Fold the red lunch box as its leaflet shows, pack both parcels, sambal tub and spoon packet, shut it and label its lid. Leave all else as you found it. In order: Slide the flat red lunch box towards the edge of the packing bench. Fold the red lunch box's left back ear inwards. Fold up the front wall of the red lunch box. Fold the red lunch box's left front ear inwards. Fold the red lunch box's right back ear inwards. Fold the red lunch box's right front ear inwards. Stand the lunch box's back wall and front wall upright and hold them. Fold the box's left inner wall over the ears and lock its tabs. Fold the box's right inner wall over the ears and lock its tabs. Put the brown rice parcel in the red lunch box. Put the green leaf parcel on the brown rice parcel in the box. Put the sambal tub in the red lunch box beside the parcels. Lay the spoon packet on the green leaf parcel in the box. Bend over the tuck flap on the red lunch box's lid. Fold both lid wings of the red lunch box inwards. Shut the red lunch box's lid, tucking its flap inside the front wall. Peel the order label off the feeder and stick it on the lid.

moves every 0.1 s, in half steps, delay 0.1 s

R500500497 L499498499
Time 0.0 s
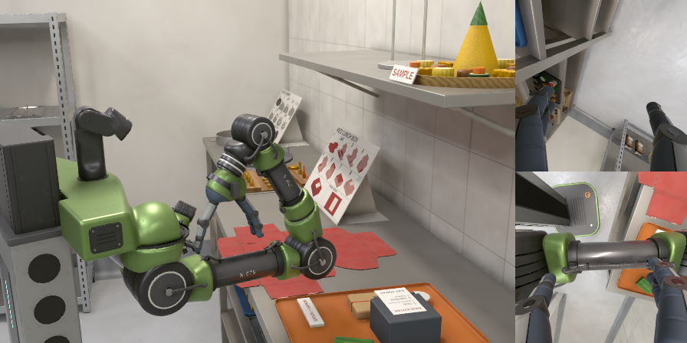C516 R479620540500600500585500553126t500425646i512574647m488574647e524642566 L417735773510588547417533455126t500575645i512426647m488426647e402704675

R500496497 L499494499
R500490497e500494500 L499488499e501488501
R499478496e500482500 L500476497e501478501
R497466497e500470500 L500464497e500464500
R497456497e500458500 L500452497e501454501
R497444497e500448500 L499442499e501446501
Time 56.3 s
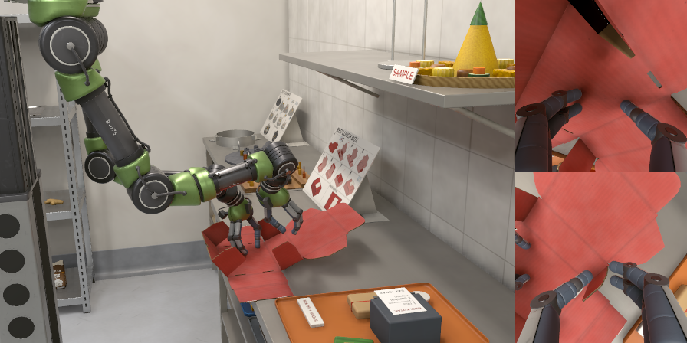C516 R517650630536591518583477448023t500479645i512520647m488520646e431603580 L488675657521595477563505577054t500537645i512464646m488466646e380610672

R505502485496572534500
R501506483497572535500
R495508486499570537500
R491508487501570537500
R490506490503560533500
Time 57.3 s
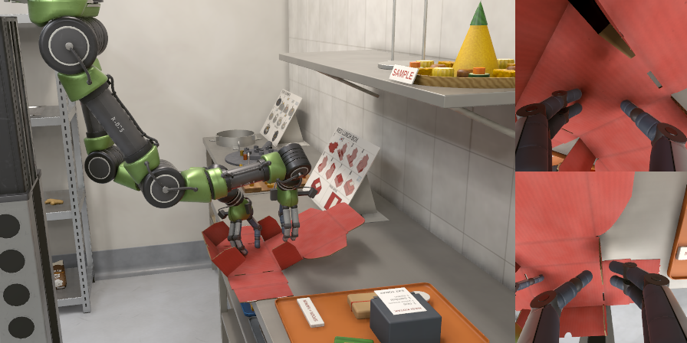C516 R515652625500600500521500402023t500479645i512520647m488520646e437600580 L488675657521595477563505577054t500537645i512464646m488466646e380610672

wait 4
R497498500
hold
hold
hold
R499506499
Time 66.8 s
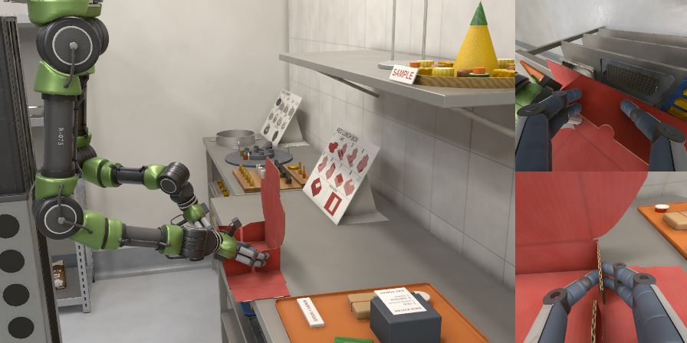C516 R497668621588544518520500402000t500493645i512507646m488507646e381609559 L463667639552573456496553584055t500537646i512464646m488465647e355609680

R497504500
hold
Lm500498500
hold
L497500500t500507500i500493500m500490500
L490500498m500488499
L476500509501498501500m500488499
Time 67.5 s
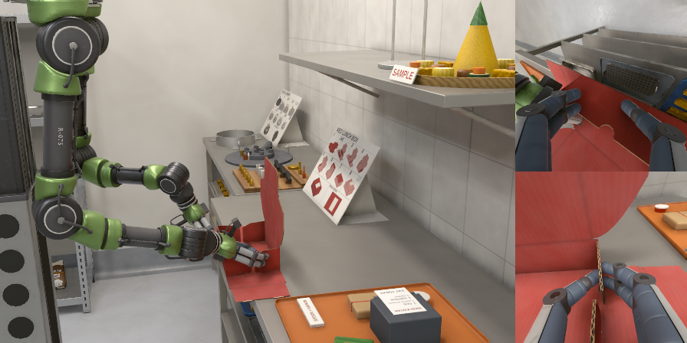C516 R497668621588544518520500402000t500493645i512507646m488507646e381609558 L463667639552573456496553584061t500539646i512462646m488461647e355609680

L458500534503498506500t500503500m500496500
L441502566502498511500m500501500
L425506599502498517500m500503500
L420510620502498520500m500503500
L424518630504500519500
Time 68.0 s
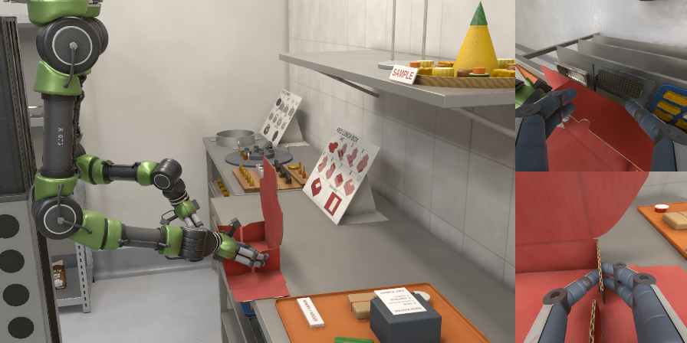C516 R497668621588543518520500402000t500493645i512507646m488507646e381609558 L453668650547577458491552585070t500544646i512458646m488455646e347607681

L440522635506502516500
L462520641511504509500
L484512648515506505500
L500506653518508502500
L515508655514508503500
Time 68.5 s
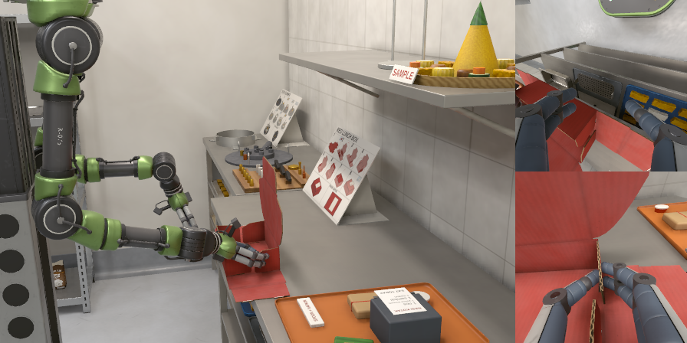C516 R497668621588543518520500402000t500493645i512507646m488507646e381609558 L443671679540583461489546588070t500544646i512458646m488457646e339605668

L531518651507508505500
L554532630494508508500
L583546592480508511500
L592544543474506510500
L578532493477504508500
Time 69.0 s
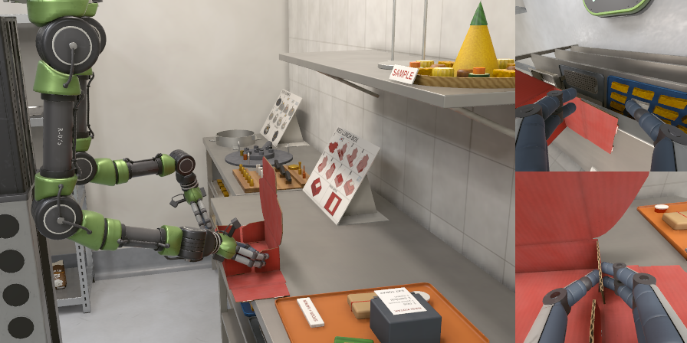C516 R497668621588543518520500402000t500493645i512507646m488507646e381609558 L453677704534583456493549587070t500544646i512458646m488457646e360610666

L551500467486502505500
L526460463
L514426471497500500500
L514408476
L520404471
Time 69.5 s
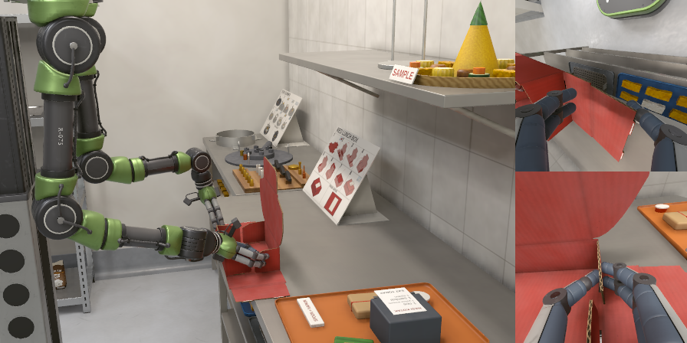C516 R497668621588544518520500402000t500493645i512507646m488507646e381609558 L462672699531580449492556583071t500545646i512458646m488457646e370611673

L526406463496500498500
L529410454492502500500
L533416448489502500500
L538422441483504499500
L542432434479504498500t500498500
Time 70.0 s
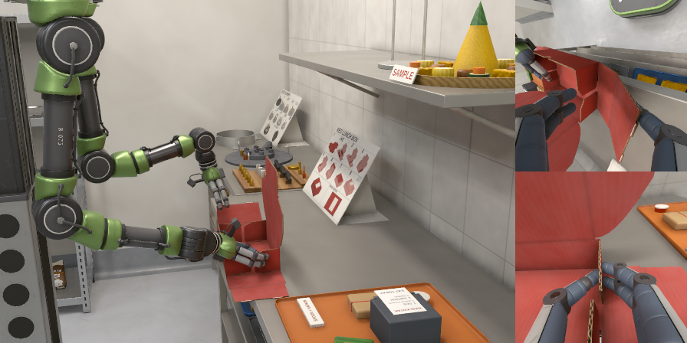C516 R497668621588544518520500402000t500493645i512507646m488507646e381609558 L467654691531578446493559580071t500545646i512458646m488457646e372611674

L542444428473504498500
L538460421469504499500
L535476414469506499500
L529492411473504498500t500498500
L520504419t500498500
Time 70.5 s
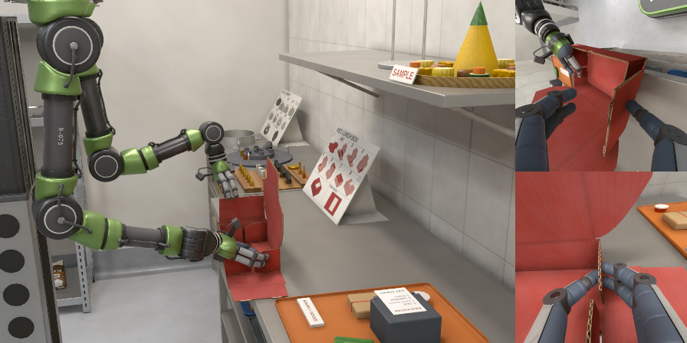C516 R497669621588544518520500402000t500493645i512507646m488507646e381609558 L476645675530566431495573568070t500544646i512458646m488457646e379611676

L512512437493500498500
L504510466501500499500
L500502494
L495496530t500497500
L488494566t500497500
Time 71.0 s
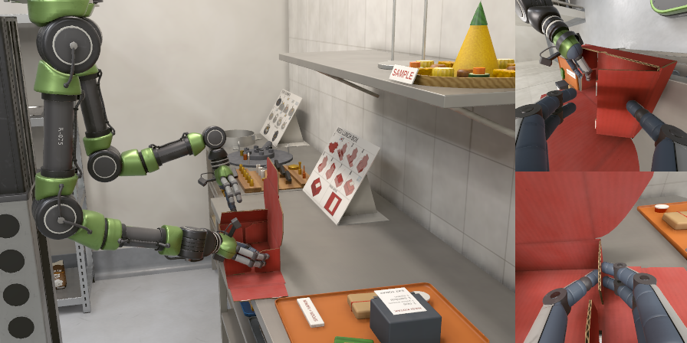C516 R497669621588543518520500402000t500493645i512507646m488507646e381609558 L478645667530564429496575566071t500545645i512458646m488457646e379611675

L482500596t500498500
L479510612
L477526617
L476542609
L479548593t500501500
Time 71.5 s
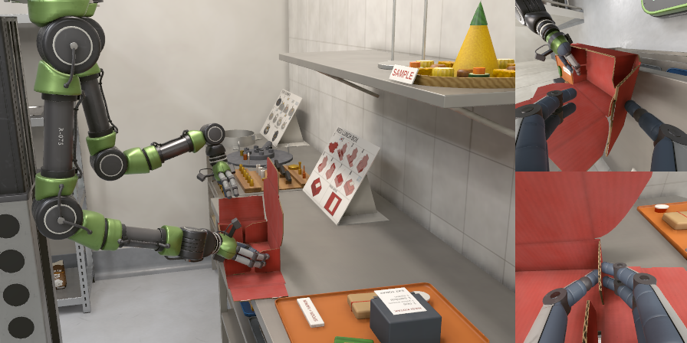C516 R497669621588543518520500402000t500493645i512507646m488507646e381609558 L475647686530563428497576565068t500543645i512458646m488457646e381610678

Rt500518491i500482491m500482490 L485542569
L490528545
Lt500501500
hold
hold
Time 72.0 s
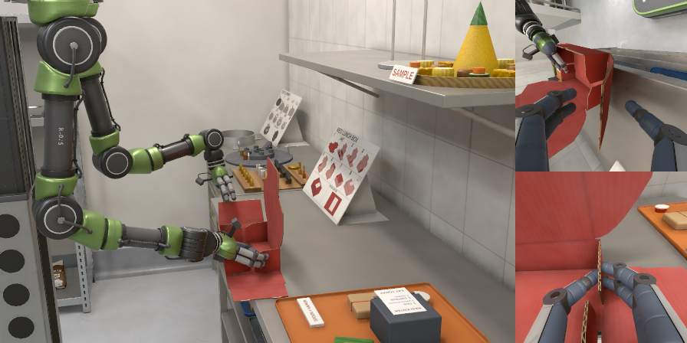C516 R497669621588543518520500402000t500492645i512507646m488506646e381609558 L472654698530563428497576565069t500543645i512458646m488457646e383610681

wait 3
L497500500
hold
L497498500
L497498500
hold
hold
L503492503t500491500i500509500m500509500
L507482507500502500500t500488500i500512500m500512500
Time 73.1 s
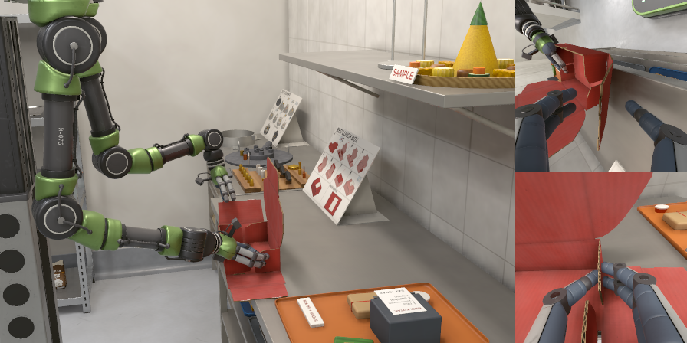C516 R497669621588543518520500402000t500492645i512507646m488506646e381609558 L472654698530563429497575566069t500544645i512458646m488457646e383610681

L516468518500504500500t500488500i500512500m500512500
L522458526500506500500t500488500i500512500m500512500
L518468540t500499500i500501500m500501500
L509486551500504500500t500493498i500505499m500505499
L499512555t500497500i500503500m500503500
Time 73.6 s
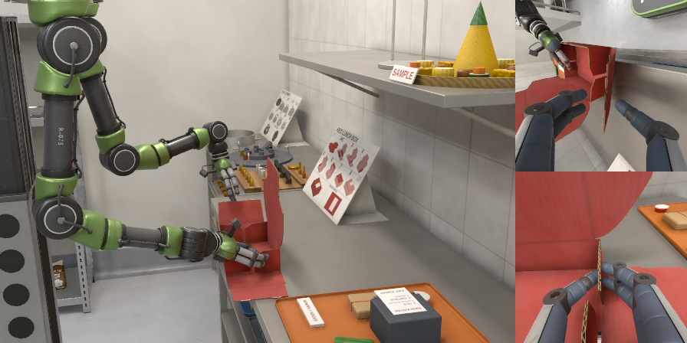C516 R497669621588543518520500402000t500492645i512507646m488506646e381609558 L475648703528563428498575566042t500530645i512471646m488470647e388609684

L494532555t500496500i500505500m500505500
L493550542t500497501i500504501m500504501
L495562527t500498500i500502500m500502500
L499564499t500489497i500508498m500508498
L502560473t500497499i500503499m500503499
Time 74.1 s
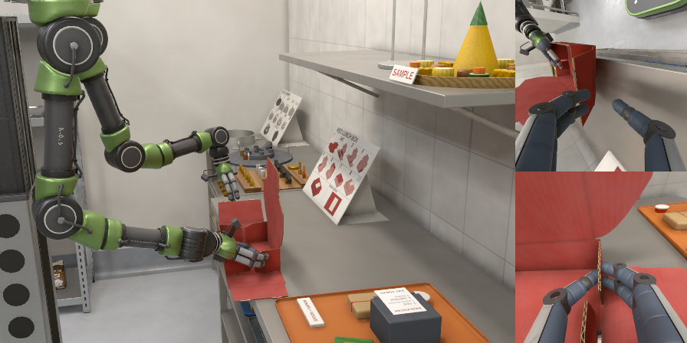C516 R497669621588543518520500402000t500492645i512507646m488506646e381609558 L475657712527563427499576565032t500524645i512476647m488475647e391607689

L505540452t500493498i500506498m500506498
L507520442t500505502i500497501m500498501
L507490437
L508470432
L507460428
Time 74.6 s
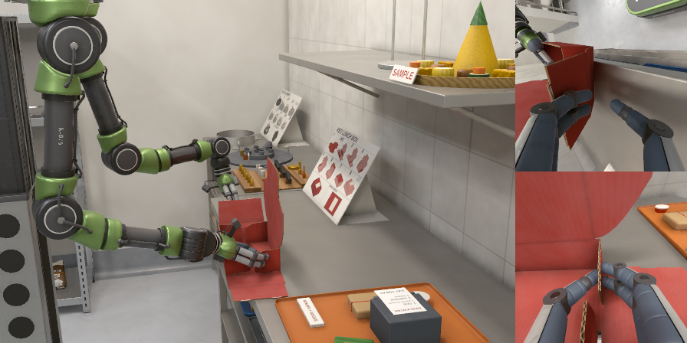C516 R497669621588543518520500402000t500492645i512507646m488506646e381609558 L476662703527563428499575566027t500523645i512478646m488478646e389608685

L509462424
L510470420
L510480417
L510488417506500500500
L509498418511498500500i500499501
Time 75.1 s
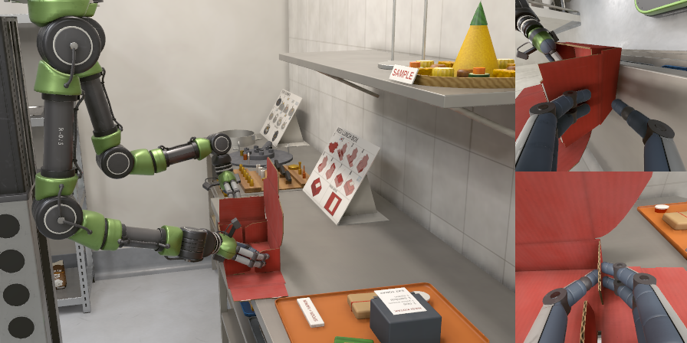C516 R497669621588543518520500402000t500492645i512507646m488506646e381609558 L479656687527564428499575566029t500524646i512478646m488477646e385610680

L507508428520496501500
L507514442528496501500
L503520456534494501500i500498501
L501524466538494500500i500496501
L501528475540494502500i500494502
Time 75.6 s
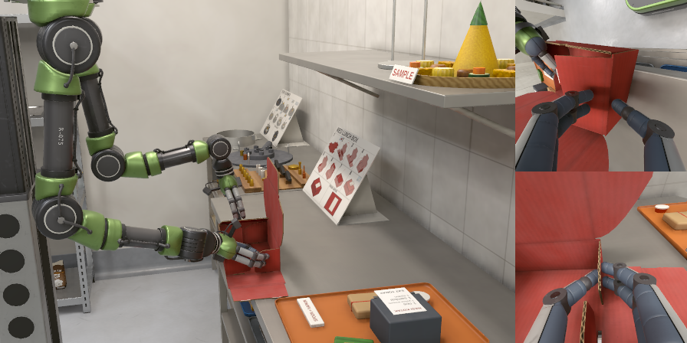C516 R497669621588543518520500402000t500492645i512507646m488506646e381609558 L480658675528575441496563578028t500524646i512480646m488477646e381610676

Rt500519490m500483491 L499528479541494503500i500494502
L499526482542494504500
L499526484544494503500
L498526489544496503500
L499528493541496503500t500497499i500501499
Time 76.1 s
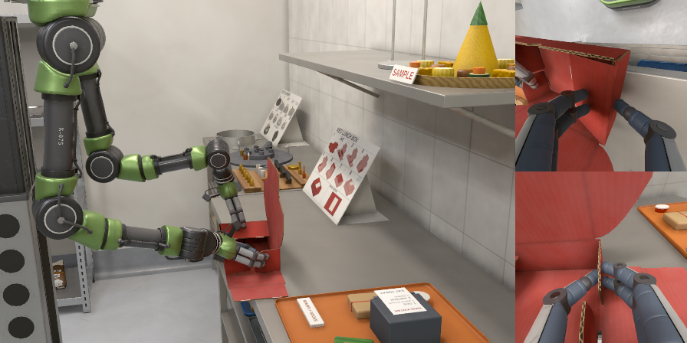C516 R497669621588543518520500402000t500492645i512507646m488506646e381609559 L480663672529590467491537593034t500526646i512473648m488477646e380610674

L499532496538496503500t500498499i500503499
L499536499534496504500t500495498i500507498m500503499
L497534500527496502500t500494498i500507498m500504499
L497528500518496502500t500494499i500506499
L497520500510498502500t500494499m500504499
